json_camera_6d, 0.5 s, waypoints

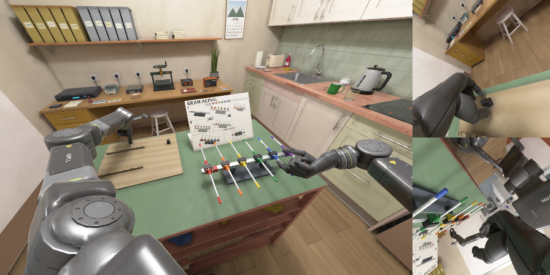R 276 70 492, -77 -37 52, -54 81 -22, 22, tips 15 21 124, 15 72 125, 6 44 75, -10 40 66, -22 40 60. L -475 9 849, -10 84 52, 62 47 -63, 15, tips 15 -25 125, 15 -68 126, 6 -44 74, -10 -40 67, -21 -39 60. Base. Head 38 36. Camera 556, -2 -79 -61
{"right": {"position": [0.276, 0.070, 0.492], "rotation": [0.336, 0.449, 0.828, -0.540, 0.812, -0.221], "gripper": 0.022, "thumb": [0.015, 0.021, 0.124], "index": [0.015, 0.072, 0.125], "middle": [0.006, 0.044, 0.075], "ring": [-0.010, 0.040, 0.066], "little": [-0.022, 0.040, 0.060]}, "left": {"position": [-0.475, 0.009, 0.849], "rotation": [0.778, -0.260, 0.572, 0.620, 0.468, -0.630], "gripper": 0.015, "thumb": [0.015, -0.025, 0.125], "index": [0.015, -0.068, 0.126], "middle": [0.006, -0.044, 0.074], "ring": [-0.010, -0.040, 0.067], "little": [-0.021, -0.039, 0.060]}, "base": [0.000, 0.000, 0.000], "head": [0.665, 0.630]}

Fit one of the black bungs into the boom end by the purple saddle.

{"right": {"position": [0.277, 0.069, 0.491], "rotation": [0.336, 0.449, 0.828, -0.540, 0.812, -0.221], "gripper": 0.022, "thumb": [0.015, 0.021, 0.124], "index": [0.015, 0.072, 0.125], "middle": [0.006, 0.043, 0.075], "ring": [-0.010, 0.041, 0.066], "little": [-0.021, 0.040, 0.060]}, "left": {"position": [-0.475, 0.011, 0.849], "rotation": [0.777, -0.259, 0.573, 0.620, 0.468, -0.629], "gripper": 0.001, "thumb": [0.015, -0.035, 0.125], "index": [0.015, -0.057, 0.126], "middle": [0.006, -0.044, 0.074], "ring": [-0.010, -0.040, 0.067], "little": [-0.021, -0.039, 0.060]}, "base": [0.000, 0.000, 0.000], "head": [0.665, 0.629]}
